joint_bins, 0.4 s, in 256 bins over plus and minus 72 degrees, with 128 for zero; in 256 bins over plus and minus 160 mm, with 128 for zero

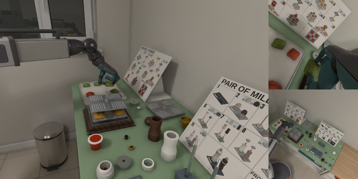R joints -36 90 162 -14 -60 25, 657 415 115, -7 -4 -100, 96 25 -8, 18, tips 17 21 106, 17 75 105, 7 33 70, -8 28 65, -17 31 56. Torso joints 688. Base. Camera 744 -415 452, 6 92 -40, 100 -4 4

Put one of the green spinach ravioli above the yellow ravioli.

143 136 112 136 125 110 7 128 128 128 128 128 128 128 128 128 128 128 128 128 128 128 128 128 128 128
